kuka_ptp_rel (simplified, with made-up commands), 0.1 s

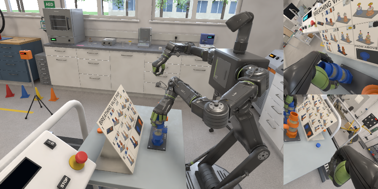R joints 83 77 -73 127 -102 66 -153, 422 -258 249, 1 -1 -100, 90 43 1, 0, tips 18 41 103, 19 52 105, 7 44 65, -10 42 58, -22 41 53. L joints 72 36 -81 113 42 -110 109, 479 169 142, -1 1 -100, -75 -66 0, 53, tips 15 -12 125, 24 -80 125, 6 -80 126, -10 -40 66, -22 -39 60. Torso joints 462. Base. Camera 648 983 692, -8 -90 -43, -100 8 3

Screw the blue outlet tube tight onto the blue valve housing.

R: GRIP(0.5)
R: SET_middle({middle_x 0.0, middle_y 0.4, middle_z -2.1})
R: SET_ring({ring_x 0.1, ring_y 0.3, ring_z -2.0})
R: SET_little({little_x 0.2, little_y 0.5, little_z -1.5})
L: GRIP(35.7)
L: SET_thumb({thumb_x 0.0, thumb_y -4.8, thumb_z -1.0})
L: SET_index({index_x 0.0, index_y 2.7, index_z -0.5})
L: SET_middle({middle_x 0.0, middle_y 2.2, middle_z -0.5})
